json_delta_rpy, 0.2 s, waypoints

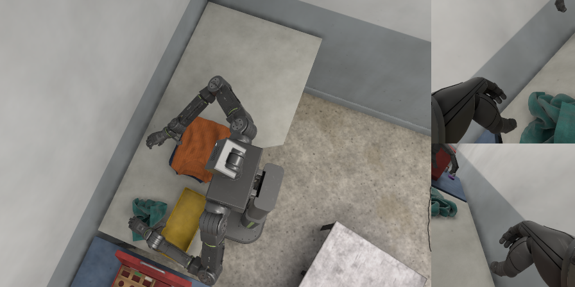R 520 -98 982, 29 24 -93, 71 60 37, 37, tips 12 15 104, 18 64 105, 3 64 105, -10 64 102, -24 66 91. L 456 306 963, 33 -9 -94, -91 24 -34, 40, tips 13 -13 105, 17 -66 105, 3 -66 105, -11 -66 102, -24 -67 92. Base. Camera -8 285 2825, 11 -26 -96, -95 -31 -3

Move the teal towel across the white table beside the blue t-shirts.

{"right": {"position": {"x": 2.1, "y": 1.8, "z": -1.0}, "rotation": {"roll": -0.1, "pitch": 0.1, "yaw": 0.0}, "grip": 0.46, "thumb": {"thumb_x": 0.0, "thumb_y": -0.1, "thumb_z": 0.0}, "index": {"index_x": 0.1, "index_y": 0.3, "index_z": -0.4}, "middle": {"middle_x": 0.3, "middle_y": 0.2, "middle_z": -0.4}, "ring": {"ring_x": -0.1, "ring_y": -0.7, "ring_z": -0.1}, "little": {"little_x": 0.1, "little_y": 0.1, "little_z": 0.0}}, "left": {"position": {"x": 2.1, "y": 1.8, "z": -1.5}, "rotation": {"roll": -0.1, "pitch": 0.1, "yaw": 0.0}, "thumb": {"thumb_x": 0.1, "thumb_y": 0.6, "thumb_z": -0.8}, "middle": {"middle_x": 0.0, "middle_y": 0.1, "middle_z": 0.0}, "ring": {"ring_x": 0.0, "ring_y": 0.8, "ring_z": 0.7}, "little": {"little_x": 0.1, "little_y": -0.2, "little_z": 0.0}}, "base": {"forward": -0.1, "left": -0.1, "turn_left": 0.0}}
